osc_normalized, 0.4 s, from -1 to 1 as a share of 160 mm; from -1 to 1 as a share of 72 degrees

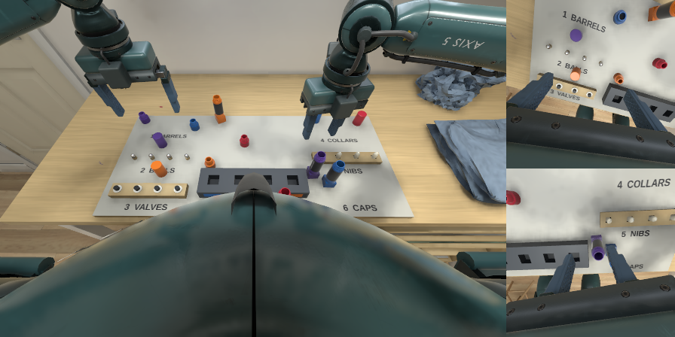R 405 -149 160, 0 0 -100, 18 -98 0, 51. L 435 229 200, 1 -1 -100, 9 -100 1, 110. Base. Head 0 57. Camera 99 0 480, 54 0 -84, 0 -100 0

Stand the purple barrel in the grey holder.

[-0.120, -0.078, -0.141, 0.001, -0.004, 0.024, 0.16, 0.000, 0.000, 0.000, 0.000, 0.000, 0.000, -1.00, 0.000, 0.000, 0.000, 0.000, 0.000]
